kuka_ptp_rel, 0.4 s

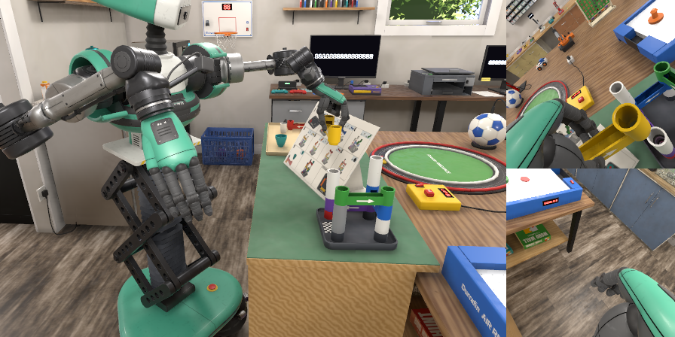R joints 77 63 -48 92 -110 91 -123, 560 -349 1073, -8 33 -94, 85 -47 -24, 96, tips 15 -12 123, 21 106 124, 4 106 125, -13 107 122, -28 104 102. L joints 101 57 -85 112 59 -96 86, 526 248 1041, -1 0 -100, -82 -57 1, 21, tips 16 -28 124, 24 -64 125, 6 -64 125, -10 -43 56, -22 -42 51. Torso joints 256. Base. Camera 976 -720 1338, -57 73 -38, 79 61 0

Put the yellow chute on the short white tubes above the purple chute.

R: PTP_REL {A1 -0.02, A2 0.02, A3 0.00, A4 0.11, A5 -0.01, A6 0.02, A7 0.08}
L: PTP_REL {A1 -2.77, A2 -19.83, A3 -0.80, A4 -18.15, A5 -3.64, A6 0.51, A7 2.88}
L: GRIP(5.8)
